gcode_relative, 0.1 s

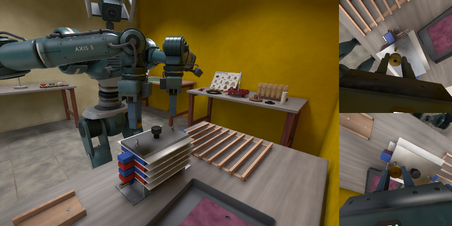R 473 -231 232, -2 0 -100, -53 85 1, 32. L 488 -78 231, -1 -1 -100, 63 -78 0, 33. Base. Camera 828 -519 406, -59 74 -31, 78 63 2

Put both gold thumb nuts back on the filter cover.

T1 G91 G1 X0.0 Y-0.2 Z-7.0 A0.0 B0.0 C0.0 S23.0
T2 G91 G1 X0.1 Y0.4 Z-6.4 A0.0 B0.0 C0.0 S23.0
